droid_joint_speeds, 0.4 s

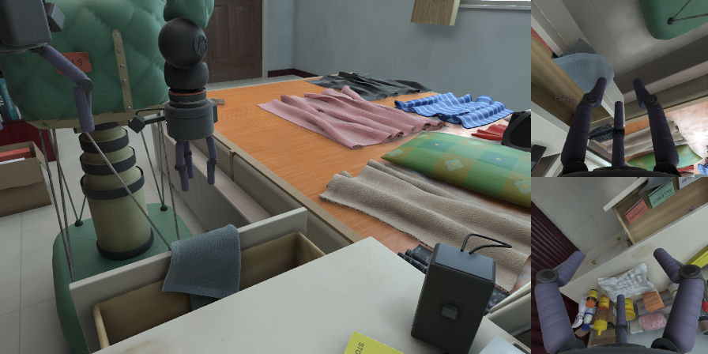R joints -3 53 8 77 -29 46 24, 620 -130 793, 0 0 -100, 0 100 0, 102. L joints 1 43 51 75 -65 22 152, 448 102 613, 1 0 -100, -100 0 -1, 46. Torso joints 183. Camera 1040 -96 929, -76 46 -46, 51 86 1

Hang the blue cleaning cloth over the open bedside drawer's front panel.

[0.00, 0.00, 0.00, 0.00, 0.00, 0.00, 0.00, 0.00, -0.08, -0.20, -0.10, 0.23, 0.20, 0.05, -0.13, 0.55, 0.000]
